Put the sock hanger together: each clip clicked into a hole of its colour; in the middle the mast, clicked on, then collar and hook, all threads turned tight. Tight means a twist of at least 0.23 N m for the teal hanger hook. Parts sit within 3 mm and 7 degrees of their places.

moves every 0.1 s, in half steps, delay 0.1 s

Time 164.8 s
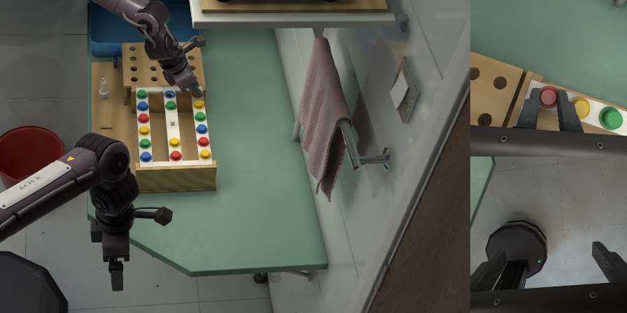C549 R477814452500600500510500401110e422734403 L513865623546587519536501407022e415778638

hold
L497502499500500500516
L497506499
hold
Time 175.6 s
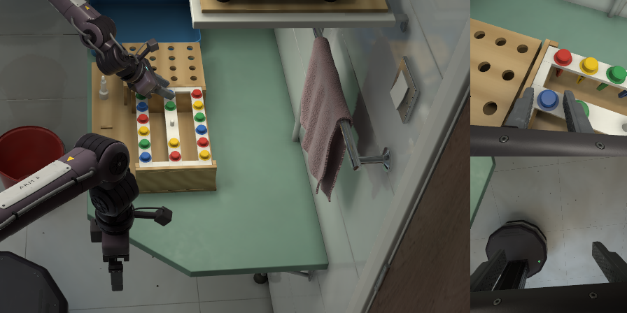C549 R477814452500600500510500401110e422734403 L494862621565571527539500408037e393778647

L431476522494500516500
L415488527491500519500
L412496528490500520500
L410500529491500522500
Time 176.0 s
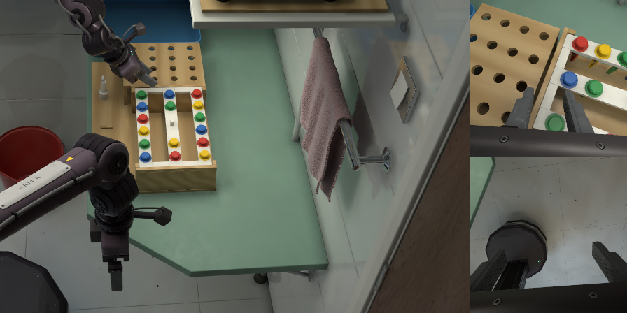C549 R476814452500600500510500401110e422734403 L479858625557579524539500408037e383771650

L409502527491500524500
L409502527491500522500
L411504527491500522500
L417520526491500522500
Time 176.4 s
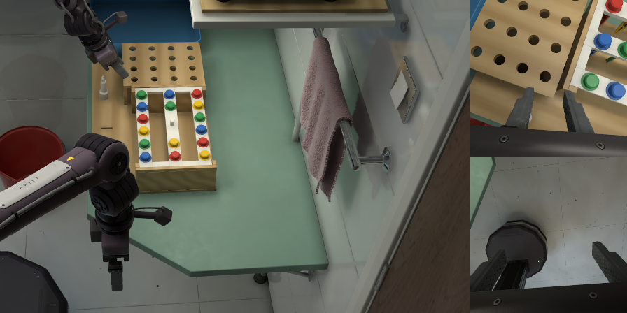C549 R477814452500600500510500401110e422734403 L459858632543589518539500408037e370762651

L431536522491500519500
L459544512495500513500
L486540504
L496524500
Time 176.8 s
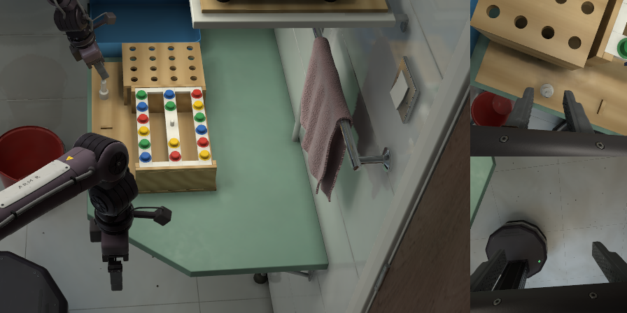C549 R476814452500600500510500401110e422734403 L447866635532594513539500408037e365759650

hold
hold
hold
L499510498
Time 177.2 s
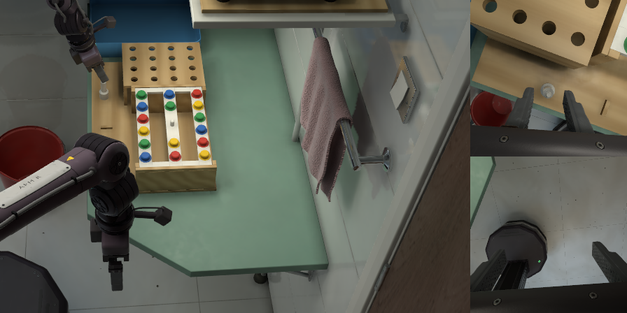C549 R477814452500600500510500401110e422734403 L447868635531594513539500408037e367760650

L499526498
L499544498
L497552499
L497542499
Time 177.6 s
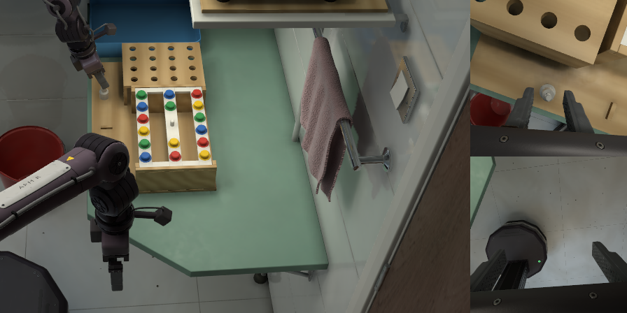C549 R477814452500600500510500401110e422734403 L447875635531594513539500408037e369762650

L497526499
L497512499
hold
hold
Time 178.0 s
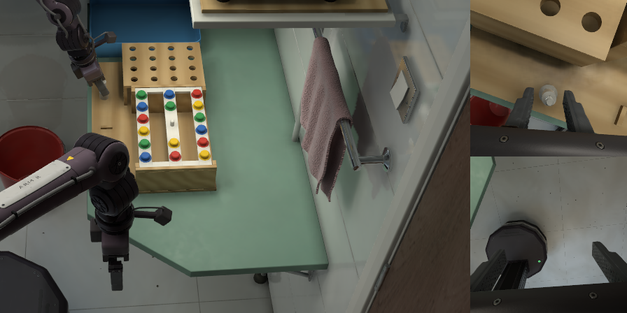C549 R477814452500600500510500401110e422734403 L447881635531594513539500408037e372765651

L497498499
hold
L497498499500498500463
L499498498
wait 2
